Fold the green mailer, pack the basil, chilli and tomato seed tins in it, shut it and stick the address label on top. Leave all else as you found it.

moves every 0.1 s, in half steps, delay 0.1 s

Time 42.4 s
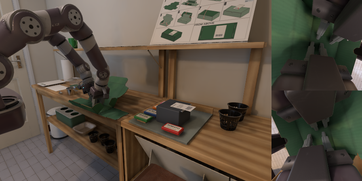C516 R445579459472591532575500567035e439470406 L442580468534590474438501422020e385476454

R499522498 L471466506489478508500
L458458531480454513500
L442472548469432518500
L435482557465422520500
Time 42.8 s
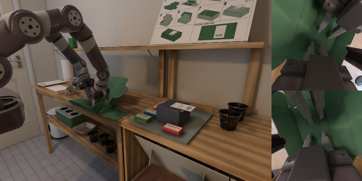C516 R445579459472590532575499567035e439471407 L434574471534590472460487409020e381471456

L437484560465420520500
L451488562465420523500
L464492566466422525500
R499522498 L476494571466422527500
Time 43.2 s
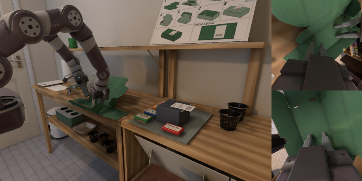C516 R445579459472590532575499567035e439471407 L422571485537588470521461410020e372469464

L484498574468424526500
L510510580476442519500
L537522580483462511500
L548534540488482499500
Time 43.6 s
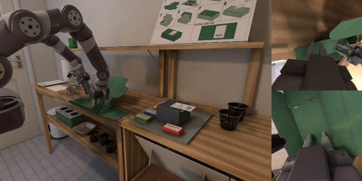C516 R445579459472590532575499567035e439471407 L421572502537588470565453441020e370477472

L548536497491494491500
L531522486495498491500
L514508493
hold
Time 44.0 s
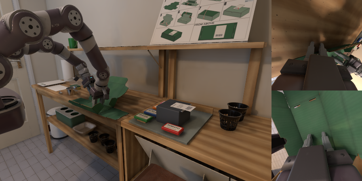C516 R445579459472590532575500567035e439471407 L429578503541585467567447448020e373490475

hold
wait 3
L504500500
hold
hold
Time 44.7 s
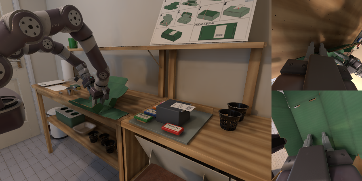C516 R445579459472590532575500567035e439471407 L429578503542585467567447448020e373490475

hold
L489498483499500498480
L479496468498502496500
L474492464
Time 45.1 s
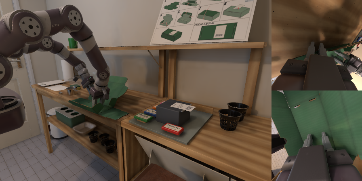C516 R445579459472590532575500567035e439471407 L429578502542584467566446448018e373489475

L476490463500500500500
L487490462506494495500
L498490461513490491500
L505492461521484489500
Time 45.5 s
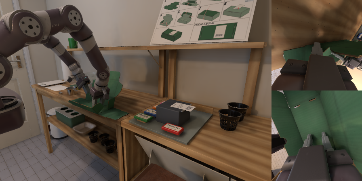C516 R445579459472590532575500567035e439471407 L424575493547583471565445448000e370479471

L510492463527482486500
L511496465529484491500
L514500466529486496500
L523506470530488500500e520486444
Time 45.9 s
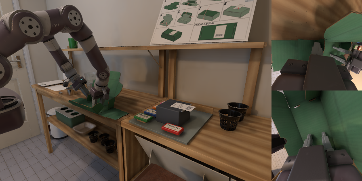C516 R445579459472590532575500567035e439471407 L426574485556583495568451445000e370468462

Re501516506 L530510475530490505500e528498445
L537514485526492507500
L544512493522496507500
L543510496513498507500
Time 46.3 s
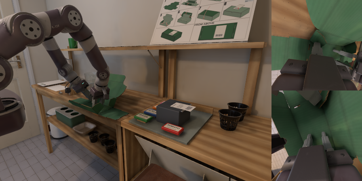C516 R445579459472590532575500567035e439471407 L430576481553583515573464442000e375467451

L535504498506500503500
L506488486
L474468468499500498500
L447456460499498494500
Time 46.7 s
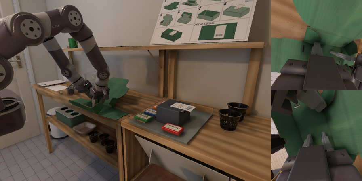C516 R445579459472590532575500567035e439471407 L436577479550584520574470440000e377469446

L431452459502498490500
L420460463505498488500
L413472464505496488500
L411486463503496489500
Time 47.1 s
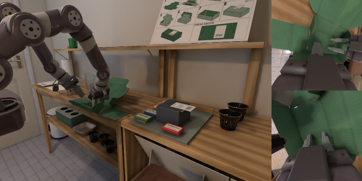C516 R445579459472590532575499567035e439471407 L419566469556579523573466441000e364460437

Re501514506 L412502465503498492500e460482492
L423524468503498494500e487504514
L439544473505496493500e508526532
L462554484504496495500e524546537
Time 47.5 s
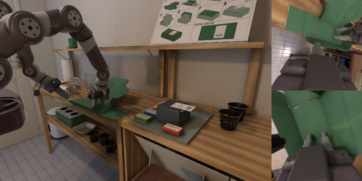C516 R445579459472590532575499567035e439471407 L400568461561575527572463441000e354457435

L482554491504498498500
L495534496502498499500
hold
hold
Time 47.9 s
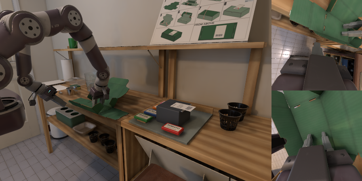C516 R445579459472590532575499567035e439471406 L396577460562573530572462442000e359466441

hold
L510506519
L520510539
L526508545498502501500
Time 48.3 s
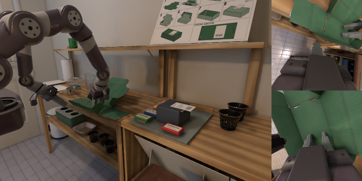C516 R445579459472590532575499567035e439471407 L398578462562573530572462442000e359466442

L526504541496502502500
L531496533490504507500
L538488525486506512500
L541484519482508514500
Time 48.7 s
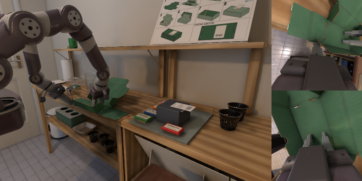C516 R445579459472590532575499567035e439471406 L404578470560577524572462442000e360467446

L544484515481510515500
L544484511481510515500
L544486506482510516500
L541492492483510516500
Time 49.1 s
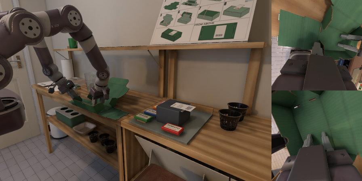C516 R445579459472590532575499567035e439471406 L413575473551585508572462442000e365461449

L537498476487508514500
L526504464490506512500
L517508455496504509500
L513510455
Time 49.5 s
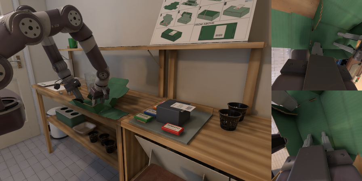C516 R445579459472590532575499567035e439471406 L419575469543590499573464442000e373459450

L511504465500500500500
L517484498509498500500
L523460531518496500500
L500446538526494498500
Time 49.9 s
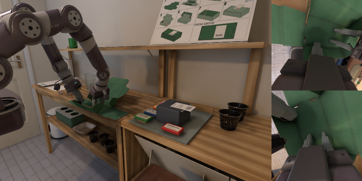C516 R445579459472590532575499567035e439471406 L422574463542591501574467441000e375458445

L471438531531492495500
L455448521529492496500
L456476516521496498500
L462496513516498501500
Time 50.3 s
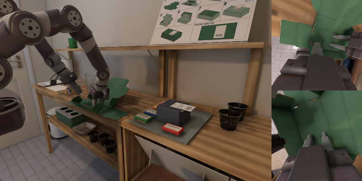C516 R445579459472590532575499567035e439471407 L416562470544586524576478439000e362454434

Re502512508 L465502511513498500500e452522469
Re503512510 L464502510513498500500e462516475
L464502510513498500500e475506486
Re501512506 L450508517518496500500e486496498
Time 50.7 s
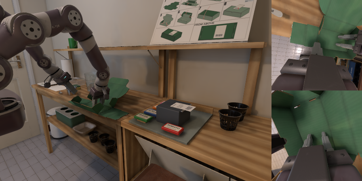C516 R445579459472590532575499567035e439471407 L408562472545583533576484438000e351458427

Re500514504 L422522532526496498500e493498517
Re499514503 L406536540530496498500e502510538
L409546541526498498500e508528559
Re501512506 L421550535521498498500e508538572
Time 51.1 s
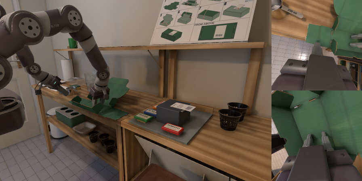C516 R445579459472590532575499567035e439471407 L394566477546576547577492437000e349458431

L437542526517498498500e500544561
L456530516513498500500e494536539
L481514507
hold
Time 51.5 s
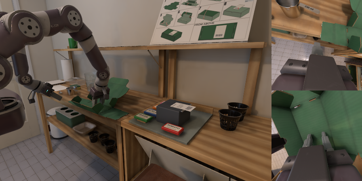C516 R445579459472590532575499567035e439471406 L379575483546568557578499437000e349466443

hold
hold
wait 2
L504500503
hold
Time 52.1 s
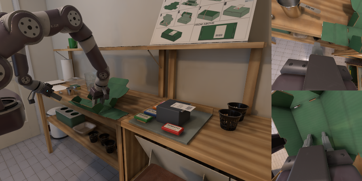C516 R445579459472590532575499567035e439471406 L379575483546568557578500437000e349467444

hold
hold
L515524494502500499540
L530548489502500499540
L538556496502500499534
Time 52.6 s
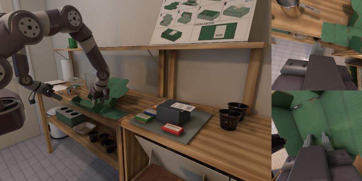C516 R445579459472590532575499567035e439472406 L380577483546568557578500437016e351469444

L541552506
L537542519
L530524527
L517488520
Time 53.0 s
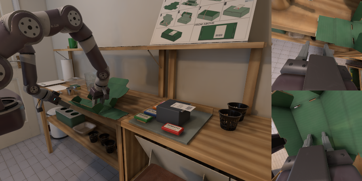C516 R445579459472590532575499567035e439471406 L388588484547567558578500437050e359480447

L506452508
L506430499
L513422495
L525424487
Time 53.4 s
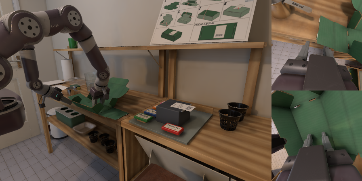C516 R445579459472590532575499567035e439471406 L390580486547567558578500437050e357473445

L536430479
Re500514504 L549442468e512452458
L558456460499500498500
L565476455
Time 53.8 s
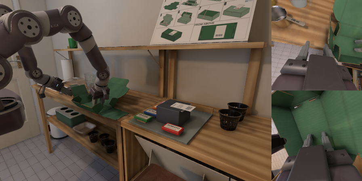C516 R445579459472590533575499566035e439472406 L397565481546567558578500437050e356460435

L567490451
L564504453
L549510463
L509500495
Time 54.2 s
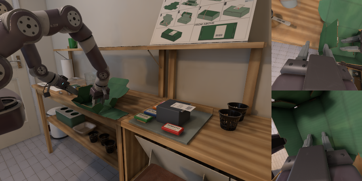C516 R445579459472590533575499566035e439472406 L410562471546567558578500438049e364458427

L470490529
L443496550
L431508558
L432516560
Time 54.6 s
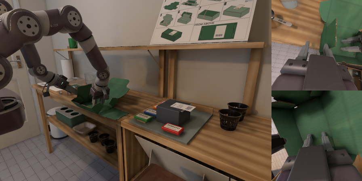C516 R445579459472590533575499566035e439472406 L406562475547567558578500437050e360458430

R497518499 L433520558497498504500
R499494498 L444522552496498505500
R500462496497498499500 L454520542494500505500
R510428488495492494500 L472510524
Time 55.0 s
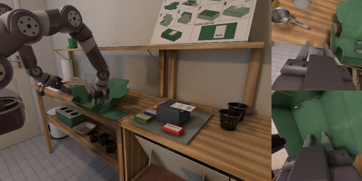C516 R445579459472590532575500566035e439471406 L393565486546568556578499437050e353460439

R521414475489486488500 L487502505
R542428460486482487500
R559452449486482487500 L499498498501498502500
R558476452490486489500
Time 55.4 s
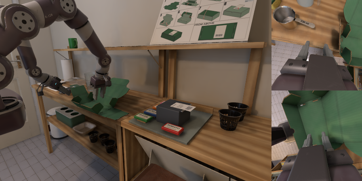C516 R448565456475594525570499572035e436460400 L388568490545571555578499437050e351460442

R548488462494492492500
R526494477495496496500
R509496491
hold
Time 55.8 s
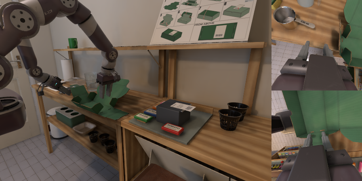C516 R459560447480596517563499578035e439458396 L389568490544571555578500437050e351460442

hold
L499500498
hold
L498498496
L497498495
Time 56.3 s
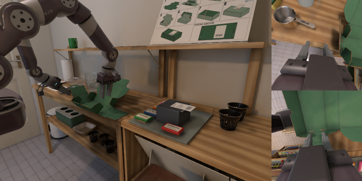C516 R460560446480597516562500578035e439458396 L389568490544571555578500438050e351460442

hold
hold
hold
R504504498502502499540 L514494513498500501500
R507508496504502498540 L530490527495502503500
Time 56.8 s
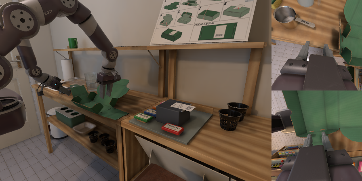C516 R460560446480597516562500578035e439458396 L388568490544571555578500438050e351460441

R505510497502500499540 L537488532496502505500
R501512497500500500523 L534488530496502505500
R499518498 L520492517
R499520498
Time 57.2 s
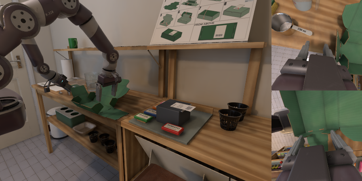C516 R461562446481597518563499578094e440459397 L396566496543574552577500437050e354459443

R499520498
R498518496
R495524494
R491528491
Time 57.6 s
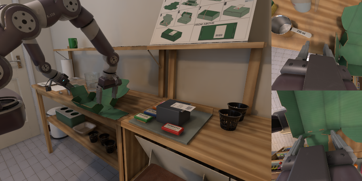C516 R461565446481596518563498578094e441461398 L396565497543574552577500436050e354459444

R491530491
hold
hold
hold
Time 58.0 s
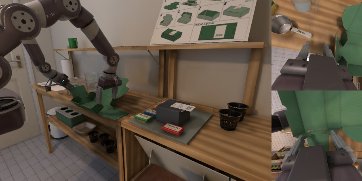C516 R462565445480597517563499578094e442461398 L396565497543574552577500436050e354460444

hold
hold
L501498502
L502498504
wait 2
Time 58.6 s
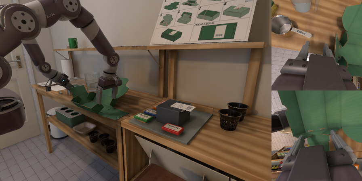C516 R462565445480597517563499578094e442462398 L396565497543574552577500436050e354460444

hold
R487534500498500501460
R483538502494500505460
R481542503490500507460
R487538505489500508467
